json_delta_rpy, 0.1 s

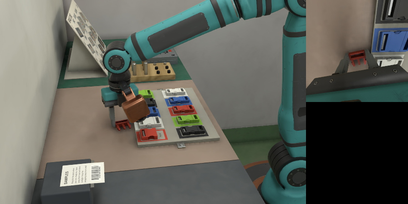R 636 -143 15, 0 0 -100, -99 -13 0, 46. Camera 756 857 614, -20 -86 -47, -97 23 -1

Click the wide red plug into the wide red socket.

{"arm": {"position": {"x": -0.3, "y": 0.3, "z": 5.8}, "rotation": {"roll": 0.0, "pitch": 0.1, "yaw": -0.2}, "grip": 0.29}}
